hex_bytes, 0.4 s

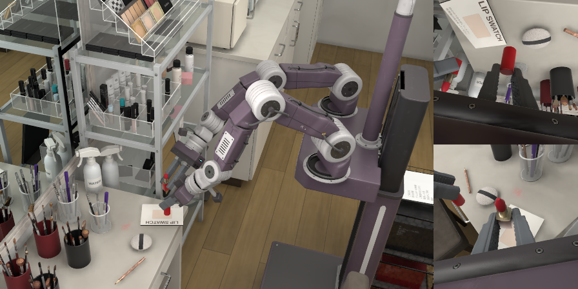R -106 1173 1367, -55 64 -54, -70 0 71, 23. L -100 1154 1249, -59 76 27, -43 -2 -90, 21. Camera 1307, 3 59 81, 100 -5 0

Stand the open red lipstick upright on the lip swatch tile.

653800960800800800E029637F69A8800800800FFE
